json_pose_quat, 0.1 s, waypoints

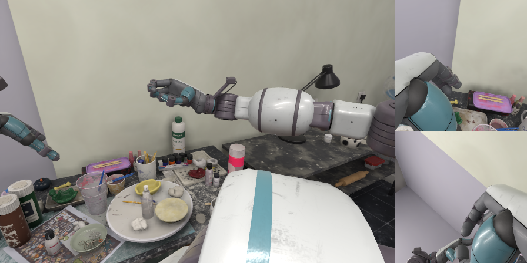R 496 506 406, -93 35 4, 35 90 27, 7, tips 24 38 133, 26 78 136, 9 54 93. L 326 749 284, 58 -26 -77, -41 -91 0, 112, tips 21 8 153, 30 -124 155, 6 -124 155. Camera -33 212 551, 88 28 -39, 31 -95 2
{"right": {"position": [0.496, 0.506, 0.406], "rotation": [0.686, -0.030, -0.691, -0.226], "gripper": 0.007, "thumb": [0.024, 0.038, 0.133], "index": [0.026, 0.078, 0.136], "middle": [0.009, 0.054, 0.093]}, "left": {"position": [0.326, 0.749, 0.284], "rotation": [0.070, 0.920, -0.196, 0.332], "gripper": 0.112, "thumb": [0.021, 0.008, 0.153], "index": [0.030, -0.124, 0.155], "middle": [0.006, -0.124, 0.155]}}

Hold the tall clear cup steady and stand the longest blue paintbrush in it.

{"right": {"thumb": [0.024, 0.039, 0.133], "index": [0.027, 0.077, 0.136], "middle": [0.009, 0.054, 0.092]}, "left": {"position": [0.322, 0.752, 0.296], "rotation": [0.071, 0.920, -0.196, 0.331], "index": [0.030, -0.125, 0.155]}}
